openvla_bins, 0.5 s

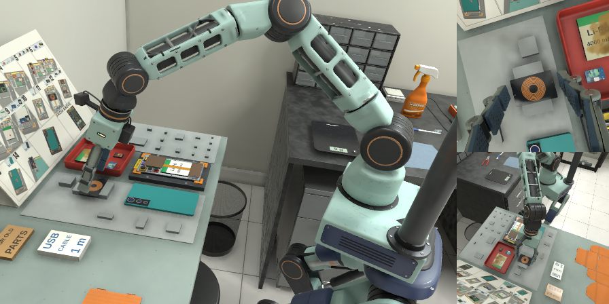R -319 51 903, -43 73 53, 12 -53 84, 76. Base. Camera 1444, 11 -83 -55

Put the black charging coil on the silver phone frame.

126 132 129 128 127 129 141 128 128 128
